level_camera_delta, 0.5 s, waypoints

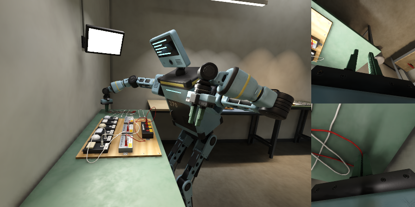R -490 433 1543, -1 100 0, -76 -1 -65, 2. L 172 199 602, -17 98 -11, 54 0 -84, 27. Base. Camera 443, 1 21 98, 100 -5 0

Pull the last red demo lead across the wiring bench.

R596342522515518510498 L500500500 B500500500
